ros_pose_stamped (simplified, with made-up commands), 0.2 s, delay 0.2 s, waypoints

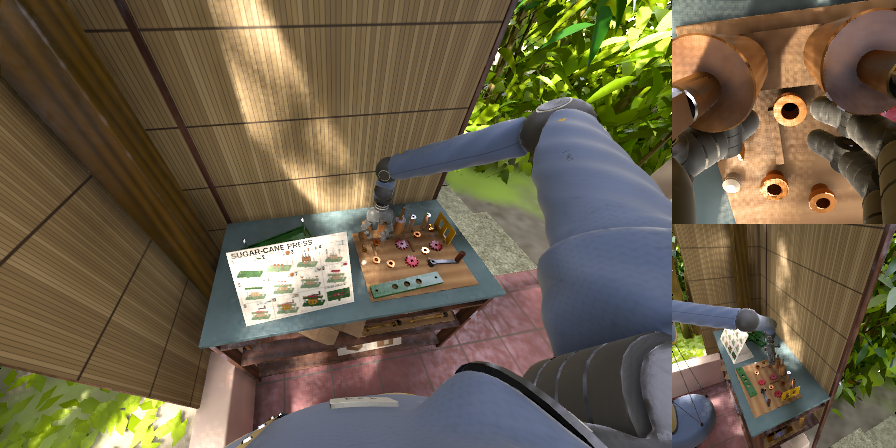R 773 -360 76, 0 0 -100, -24 -97 0, 40, tips 0 -32 176, 15 31 178, -15 31 178. Base. Head -13 46. Camera 137 -26 875, 68 -15 -72, -22 -98 0
pose: {position: {x: 0.7734, y: -0.3604, z: 0.0759}, orientation: {x: 0.993, y: -0.119, z: 0.000, w: 0.002}}
gripper: {position: 0.0404}
thumb: {thumb_x: 0.0000, thumb_y: -0.0320, thumb_z: 0.1765}
index: {index_x: 0.0152, index_y: 0.0305, index_z: 0.1777}
middle: {middle_x: -0.0152, middle_y: 0.0311, middle_z: 0.1785}
base: {forward: 0.0000, left: 0.0000, turn_left: 0.000}
head: {pan: -0.222, tilt: 0.798}

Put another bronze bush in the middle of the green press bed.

pose: {position: {x: 0.7731, y: -0.3606, z: 0.0732}, orientation: {x: 0.993, y: -0.119, z: 0.001, w: 0.002}}
gripper: {position: 0.0413}
thumb: {thumb_x: 0.0000, thumb_y: -0.0321, thumb_z: 0.1765}
index: {index_x: 0.0152, index_y: 0.0314, index_z: 0.1784}
middle: {middle_x: -0.0152, middle_y: 0.0308, middle_z: 0.1784}
base: {forward: 0.0002, left: 0.0004, turn_left: 0.000}
head: {pan: -0.219, tilt: 0.798}
